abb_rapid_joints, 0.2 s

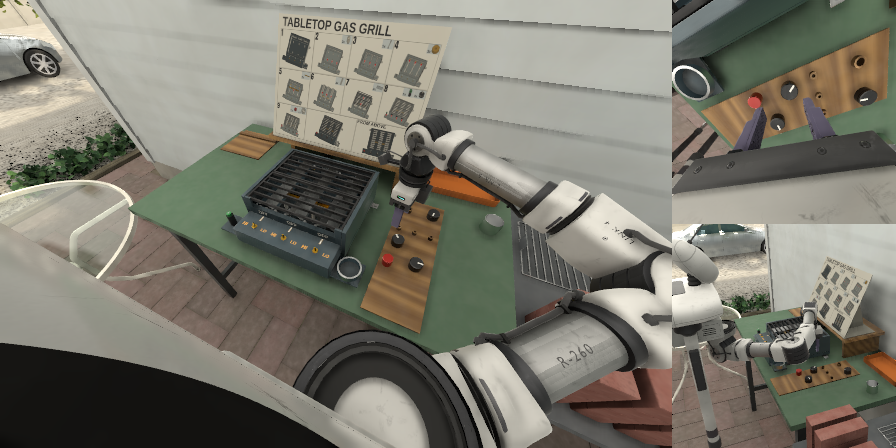R joints 54 99 -82 115 -78 93 -17, 676 36 984, 0 0 -100, 98 -19 0, 53. Torso joints 638. Base. Head 24 50. Camera 240 31 1425, 59 26 -77, 41 -91 0
MoveAbsJ [53.8,99.3,-82.3,115.0,-78.3,92.9,-17.1], vmax, fine, tool0;
g_MoveTo 52.5;
Set_torso [638.1];
Set_base [0.0,0.0,0.0];
Set_head [23.9,50.0];

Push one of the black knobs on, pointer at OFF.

MoveAbsJ [55.1,96.3,-87.2,115.7,-83.3,89.9,-18.3], vmax, fine, tool0;
Set_base [0.0,0.2,0.0];
